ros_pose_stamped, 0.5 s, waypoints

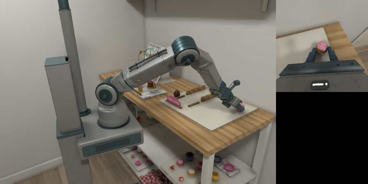R 761 -103 901, 74 0 -67, 0 -100 0, 40. Base. Camera -108 -881 1464, 30 87 -39, 94 -35 -5
pose: {position: {x: 0.7612, y: -0.1032, z: 0.9008}, orientation: {x: 0.914, y: -0.002, z: 0.406, w: 0.000}}
gripper: {position: 0.0402}
base: {forward: 0.0000, left: 0.0000, turn_left: 0.000}

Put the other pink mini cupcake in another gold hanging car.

pose: {position: {x: 0.7860, y: -0.0705, z: 0.9943}, orientation: {x: 0.905, y: 0.004, z: 0.426, w: 0.012}}
gripper: {position: 0.0397}
base: {forward: -0.0001, left: 0.0000, turn_left: 0.000}
